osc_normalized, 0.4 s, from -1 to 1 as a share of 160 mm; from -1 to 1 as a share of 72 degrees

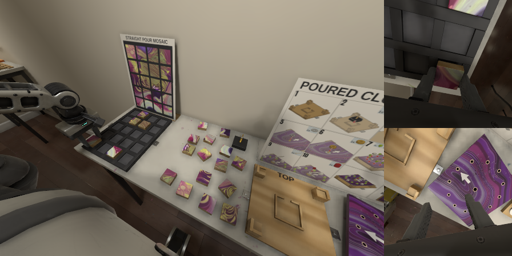R 296 -324 132, 0 0 -100, 69 -72 0, 58. L 253 545 40, 0 18 -98, -100 1 0, 41. Base. Head 25 44. Camera 114 35 433, 65 30 -69, 42 -91 0

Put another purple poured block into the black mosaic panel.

[0.000, 0.000, 0.000, 0.000, 0.000, 0.000, -0.05, 0.002, -0.002, -0.062, 0.000, 0.000, 0.000, 0.44, 0.000, 0.000, 0.000, 0.000, 0.000]
